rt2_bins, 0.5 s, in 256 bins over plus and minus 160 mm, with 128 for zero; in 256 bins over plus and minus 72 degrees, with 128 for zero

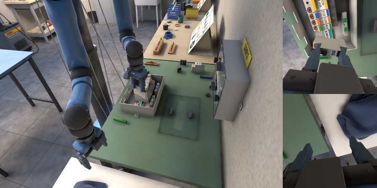R 361 -528 132, 0 0 -100, 0 -100 0, 94. L 348 -128 153, 0 -1 -100, 97 -23 0, 44. Base. Camera 719 -727 738, -38 64 -67, 89 45 -8

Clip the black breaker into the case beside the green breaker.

0 128 128 128 128 128 128 0 122 138 128 129 128 163 168 128 128 128
